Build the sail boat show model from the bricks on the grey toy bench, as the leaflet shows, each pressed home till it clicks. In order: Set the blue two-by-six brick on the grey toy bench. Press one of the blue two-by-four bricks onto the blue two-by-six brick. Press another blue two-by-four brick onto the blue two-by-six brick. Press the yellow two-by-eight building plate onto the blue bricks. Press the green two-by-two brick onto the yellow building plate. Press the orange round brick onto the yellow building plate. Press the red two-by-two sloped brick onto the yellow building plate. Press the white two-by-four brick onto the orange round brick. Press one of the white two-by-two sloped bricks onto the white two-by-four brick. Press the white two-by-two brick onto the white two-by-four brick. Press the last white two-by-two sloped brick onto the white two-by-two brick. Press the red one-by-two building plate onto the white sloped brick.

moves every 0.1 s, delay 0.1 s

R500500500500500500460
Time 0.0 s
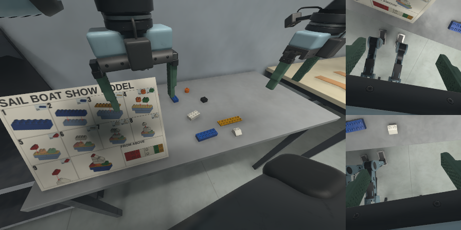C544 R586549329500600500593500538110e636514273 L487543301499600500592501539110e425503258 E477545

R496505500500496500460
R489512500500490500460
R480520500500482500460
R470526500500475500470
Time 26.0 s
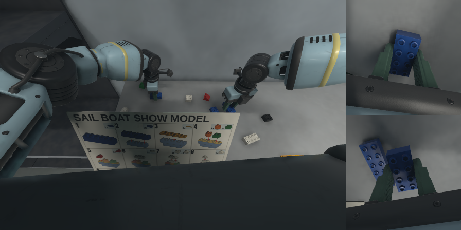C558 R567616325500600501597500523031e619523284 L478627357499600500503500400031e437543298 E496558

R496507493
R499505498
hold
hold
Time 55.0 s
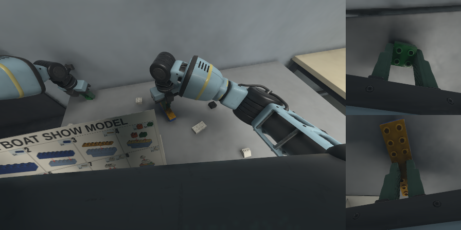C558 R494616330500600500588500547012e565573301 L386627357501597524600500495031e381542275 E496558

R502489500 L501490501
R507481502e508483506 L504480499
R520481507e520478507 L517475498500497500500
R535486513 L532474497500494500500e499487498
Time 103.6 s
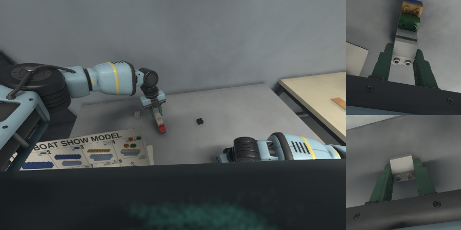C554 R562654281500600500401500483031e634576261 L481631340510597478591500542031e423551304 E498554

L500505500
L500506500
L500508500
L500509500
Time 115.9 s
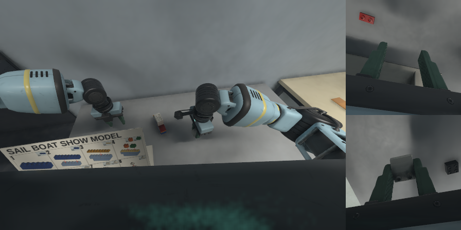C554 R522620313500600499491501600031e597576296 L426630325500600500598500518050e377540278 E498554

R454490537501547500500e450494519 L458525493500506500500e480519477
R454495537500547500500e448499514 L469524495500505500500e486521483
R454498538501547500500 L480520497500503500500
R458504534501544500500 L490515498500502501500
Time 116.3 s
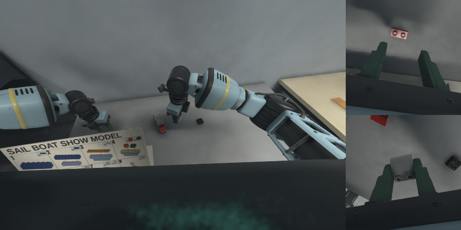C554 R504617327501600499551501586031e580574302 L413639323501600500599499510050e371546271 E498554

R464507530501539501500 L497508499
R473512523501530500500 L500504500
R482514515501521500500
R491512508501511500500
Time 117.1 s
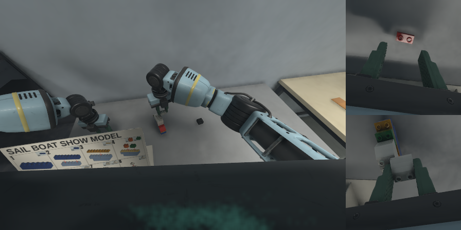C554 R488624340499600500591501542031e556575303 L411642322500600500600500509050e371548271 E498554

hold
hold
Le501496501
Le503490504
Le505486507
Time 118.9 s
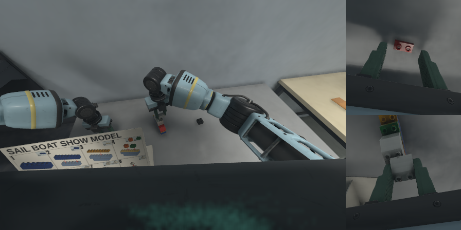C554 R486625336500600500591500542031e555577302 L411649324500600499600500509050e375547276 E498554

R497502495 L501508500e499509498
R499501498
hold
hold
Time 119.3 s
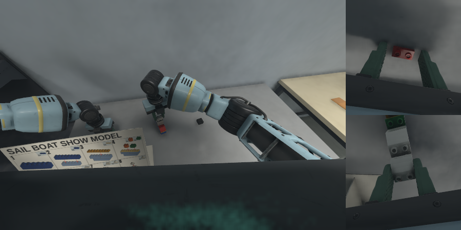C554 R484626333500600500591500542031e554578302 L412653324500600500600500509050e375551276 E498554

L500501499500500500460
L500501499500500500460
L500501500500500500460
L500501501500500500469
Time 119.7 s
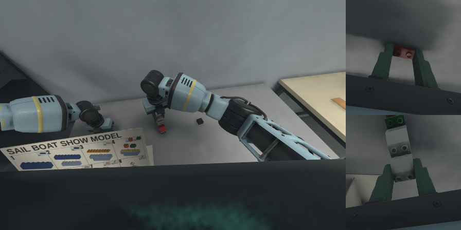C554 R484626333500600500591500542031e554578302 L411653324500600500600500509031e375551276 E498554

hold
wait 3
R500503500
R500505500
R500506500
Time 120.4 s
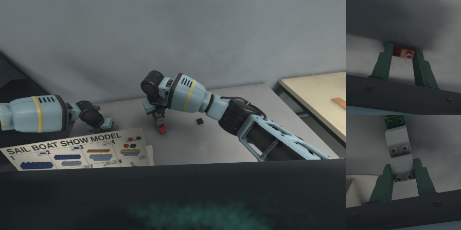C554 R484627333500600500591500542031e554578302 L411653324500600500600500509031e375551276 E498554

R500506500
R500507500
R500508500
hold
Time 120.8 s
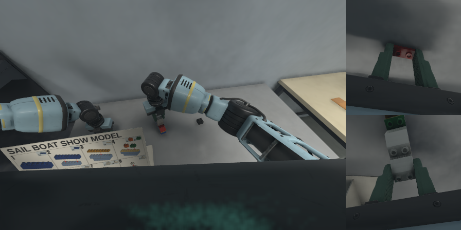C554 R484628333500600500591500542031e554579301 L411653325500600500600500509031e375551276 E498554

hold
R500504501
R500501501
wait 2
R500501500500500500519
R500500500
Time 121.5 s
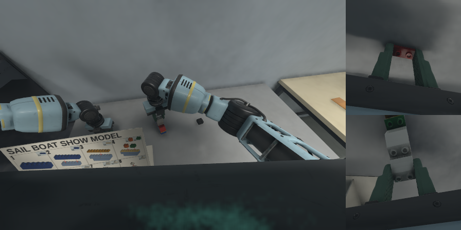C554 R484628333500600500591500542031e554579301 L412653324500600500600500509031e375551276 E498554

hold
hold
R500494500 L500495500
R500484500 L501484500500499500500e493499492
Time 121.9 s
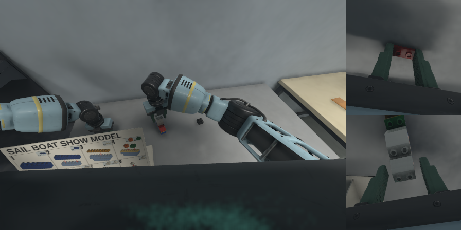C554 R484627333500600500591500542050e554579301 L412653324500600500600500509031e375551276 E498554

R510479503 L508472502500498500500e493495491
R528482508 L518463502500496500500e498488498
R544490514 L531457506500494500500e505482507
R554504516 L543458507499493500500e513483516
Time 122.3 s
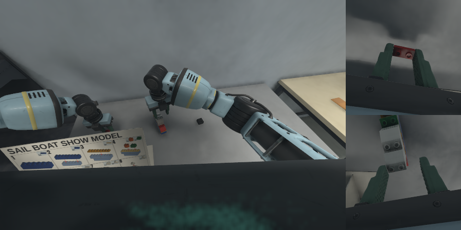C554 R490620335500600500591500542050e560576303 L416642325500600500599500513031e374548274 E498554

R557514517 L551461508500493500500e520483522
R556520517 L554466508500493500500e526484526
R551524516 L557471508499492500500e532487529
R544525514 L559475509499492500500e537489530
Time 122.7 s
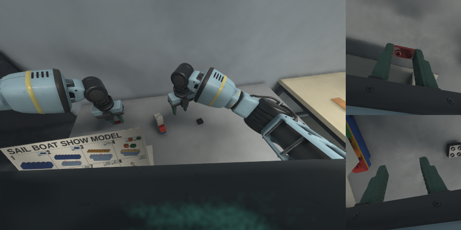C554 R517626343500600500591500542050e582579300 L439623329500600500597500525031e386540286 E498554

R535523510 L561479510500493499500e541491529
R525519507 L563484510500493499500e546494528
R516512505 L560490509500493500500e548497525
R509508502 L553498508500494500500e545502520
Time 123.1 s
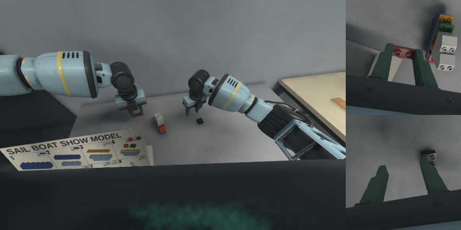C554 R531635347500600500591500542050e590581297 L467615333500600500593500536031e406536298 E498554

R503504501 L542505506500495499500e536505514
L529511504501497499500
L515512502501498500500
L505508501
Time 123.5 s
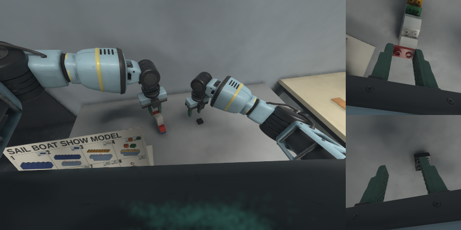C554 R532637347500600500591500542050e590582296 L483618335500600500591500542031e418539303 E498554

L501505501
hold
hold
hold
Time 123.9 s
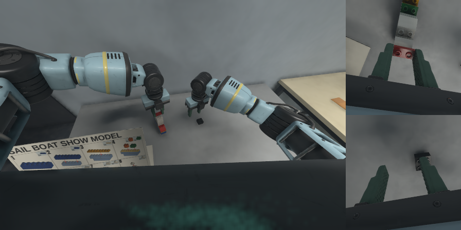C554 R532637348500600500591500542050e590582296 L484619335500600500591500542031e419540303 E498554

L501501497
L502503494499500500500
L503504493
L503504494
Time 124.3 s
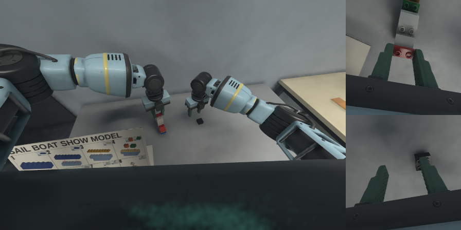C554 R532637348500600500591500542050e590582296 L484620333500600499590501543031e419541303 E498554

L502503497
L501502498
hold
hold
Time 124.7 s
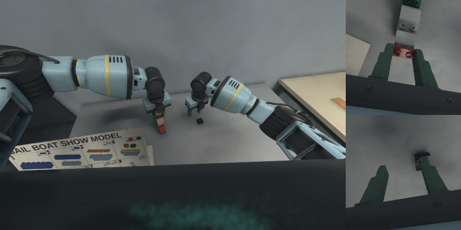C554 R532637348500600500591500542050e590582296 L485621332499600499591501542031e419541303 E498554

hold
L500503500
L500505500
L500506500499500499500
L500506500
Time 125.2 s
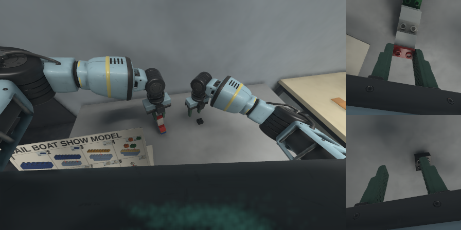C554 R532637348500600500591500542050e590582296 L485622332500600499591500542031e419542303 E498554

L500507500
L500505500
L500506500
R500500501
L500504500
L500502500
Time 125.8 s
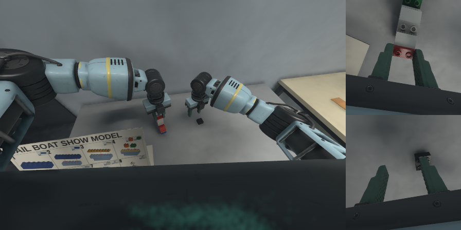C554 R532637348500600500591500542050e590582297 L485623332500600499591500543031e419543303 E498554

hold
hold
hold
hold
L500501500499500500519
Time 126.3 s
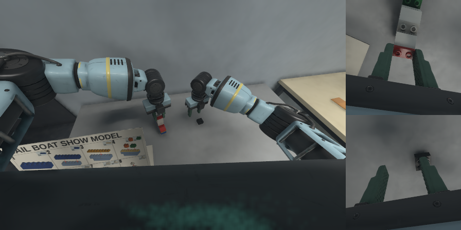C554 R532637348500600500591500542050e590582296 L485623332500600499591500543031e419543303 E498554

L500499500
L500491500
L500481500
L499472500501500500500e497482498
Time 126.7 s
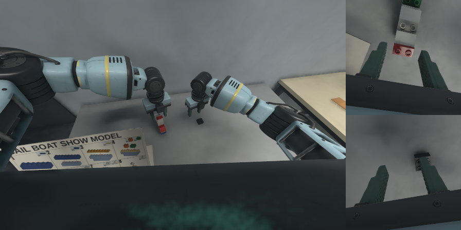C554 R532637348500600500591500542050e590581296 L485619332500600498590501543050e418541303 E498554

L499465500e496478497
L500462501e496478496
L500464500500500500500
L500471500
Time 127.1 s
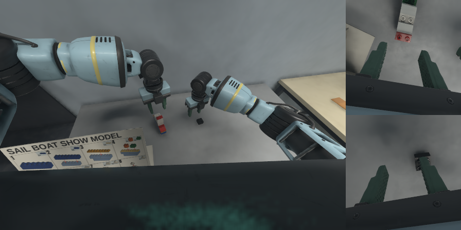C554 R532637348500600500591500542050e590582296 L485605332500600499590500543050e417533302 E498554

L500480500
L500488500
L500494500501500500500
L500498500
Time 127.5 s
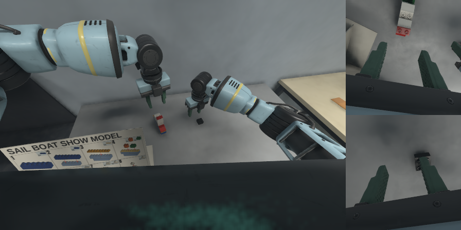C554 R532637348500600500591500542050e590582296 L485597332500600500591500543050e416528301 E498554

hold
hold
hold
hold
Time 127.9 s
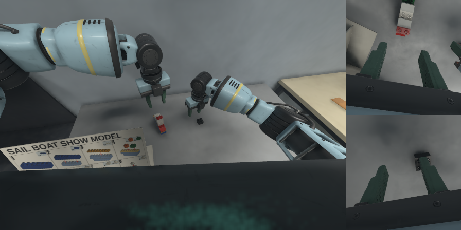C554 R532637348500600500591500542050e590582296 L485597332500600500590500543050e416528300 E498554

hold
hold
hold
hold
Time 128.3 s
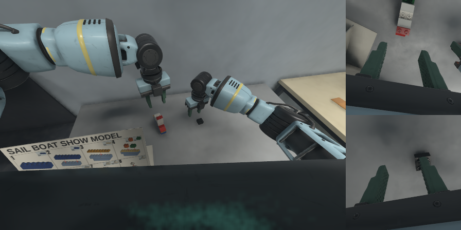C554 R532637348500600500591500542050e590582296 L485597332500600500590500543050e416528301 E498554

done
